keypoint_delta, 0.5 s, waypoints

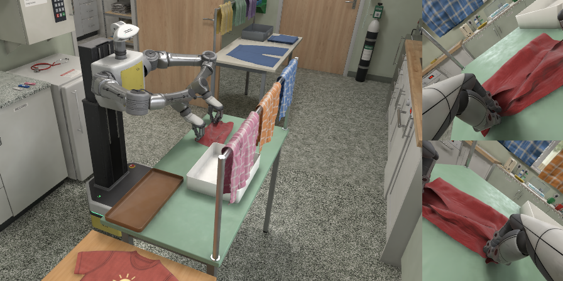R -31 1011 1724, 3 100 1, 92 -3 -39, 0, tips 18 49 134, 28 52 135, 6 48 134, -11 52 132. L 62 1010 1916, 1 100 -3, -92 2 39, 0, tips 16 -36 135, 26 -50 134, 5 -52 136, -11 -52 132. Base. Camera 1847, 2 51 86, 100 -4 0

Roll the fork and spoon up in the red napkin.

R502502499t503525488i492484494m499495497 L503503499495500502503500498t504466486i495513494m500510495r500500500
